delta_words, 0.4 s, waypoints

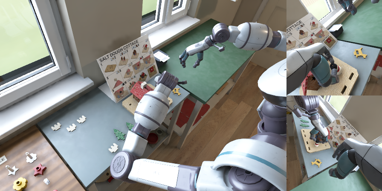R 338 724 902, -1 100 0, -100 -1 7, 45, tips 21 25 153, 30 91 155, 6 91 154. L 165 854 776, 6 100 2, 27 0 -96, 14, tips 24 -34 133, 26 -80 136, 9 -56 79. Base. Camera 926, 5 75 66, 100 -6 0

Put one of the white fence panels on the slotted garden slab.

R open 1t500500500i500499500m500500500 L left 1 up 10 open 9t500505500i499493500m500501510 B500500500
